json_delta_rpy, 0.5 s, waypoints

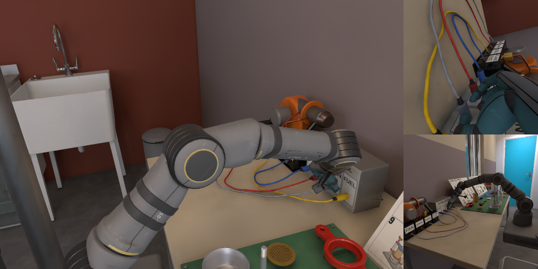R 623 155 43, 46 1 -89, -4 100 0, 12, tips 14 22 90, 15 57 92, 5 37 61. Base. Camera 157 -401 509, 22 88 -42, 96 -26 -6

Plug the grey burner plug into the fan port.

{"arm": {"position": {"x": -43.1, "y": -0.6, "z": 90.5}, "rotation": {"roll": -0.1, "pitch": 0.1, "yaw": 0.0}, "grip": 0.40, "thumb": {"thumb_x": -1.2, "thumb_y": -13.0, "thumb_z": 2.1}, "index": {"index_x": -2.1, "index_y": 13.8, "index_z": 0.9}, "middle": {"middle_x": -0.1, "middle_y": 0.1, "middle_z": 0.3}}}
